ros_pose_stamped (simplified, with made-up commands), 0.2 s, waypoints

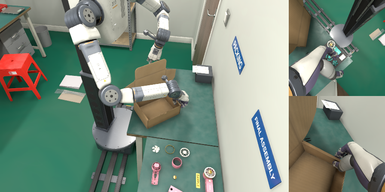R 505 -55 69, -16 3 -99, 65 76 -9, 5, tips 15 36 124, 20 55 125, 4 56 125, -13 57 120, -29 53 109. L 245 200 182, -29 66 -69, 11 74 66, 48, tips 15 -15 124, 24 -78 126, 6 -77 125, -10 -40 66, -22 -39 59. Base. Camera 594 -854 965, -24 64 -73, 93 36 1
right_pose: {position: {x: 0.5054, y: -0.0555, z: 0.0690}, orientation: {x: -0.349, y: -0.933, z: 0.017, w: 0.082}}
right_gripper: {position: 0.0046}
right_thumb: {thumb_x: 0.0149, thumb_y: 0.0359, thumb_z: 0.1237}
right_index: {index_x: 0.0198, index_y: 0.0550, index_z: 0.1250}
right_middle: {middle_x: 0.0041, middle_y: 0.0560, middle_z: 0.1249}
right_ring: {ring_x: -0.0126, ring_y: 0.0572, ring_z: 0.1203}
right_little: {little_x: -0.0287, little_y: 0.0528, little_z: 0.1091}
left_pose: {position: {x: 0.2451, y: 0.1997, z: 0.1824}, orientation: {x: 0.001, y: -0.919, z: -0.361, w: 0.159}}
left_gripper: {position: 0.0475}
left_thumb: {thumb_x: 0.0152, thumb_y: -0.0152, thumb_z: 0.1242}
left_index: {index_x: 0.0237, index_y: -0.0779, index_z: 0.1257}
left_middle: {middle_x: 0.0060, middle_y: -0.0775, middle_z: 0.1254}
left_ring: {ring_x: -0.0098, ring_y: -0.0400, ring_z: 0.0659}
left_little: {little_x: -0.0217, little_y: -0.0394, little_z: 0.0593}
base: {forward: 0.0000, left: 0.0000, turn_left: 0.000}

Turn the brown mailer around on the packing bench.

right_pose: {position: {x: 0.5143, y: -0.0682, z: 0.0691}, orientation: {x: -0.413, y: -0.907, z: 0.011, w: 0.083}}
right_gripper: {position: 0.0000}
right_thumb: {thumb_x: 0.0176, thumb_y: 0.0582, thumb_z: 0.1147}
right_index: {index_x: 0.0196, index_y: 0.0427, index_z: 0.1200}
right_middle: {middle_x: 0.0049, middle_y: 0.0493, middle_z: 0.1218}
right_ring: {ring_x: -0.0126, ring_y: 0.0571, ring_z: 0.1206}
right_little: {little_x: -0.0271, little_y: 0.0515, little_z: 0.1086}
left_gripper: {position: 0.0477}
left_thumb: {thumb_x: 0.0154, thumb_y: -0.0153, thumb_z: 0.1242}
left_index: {index_x: 0.0237, index_y: -0.0778, index_z: 0.1256}
left_middle: {middle_x: 0.0060, middle_y: -0.0776, middle_z: 0.1254}
left_ring: {ring_x: -0.0098, ring_y: -0.0399, ring_z: 0.0659}
left_little: {little_x: -0.0212, little_y: -0.0395, little_z: 0.0585}
